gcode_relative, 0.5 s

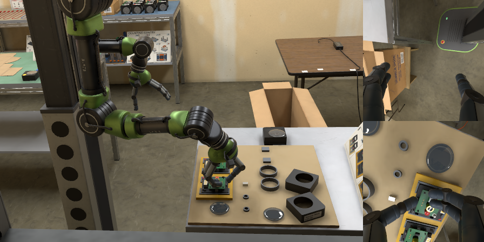R 445 -284 980, -1 0 -100, -91 -41 0, 19, tips 0 -18 130, 12 17 131, -12 18 135. L 136 220 1030, 34 0 -94, -94 0 -34, 126, tips 0 75 145, 12 -74 147, -12 -74 147. Base. Camera 489 -1397 1762, -13 88 -45, 99 11 -6

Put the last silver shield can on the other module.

T1 G91 G1 X56.3 Y35.4 Z-12.4 A0.0 B0.0 C0.0 S20.6
T1 M100 (thumb) 0.0 -1.1 0.0
T1 M100 (index) 0.0 1.9 -0.1
T1 M100 (middle) 0.0 -1.4 -6.1
T2 G91 G1 X-0.4 Y0.0 Z0.0
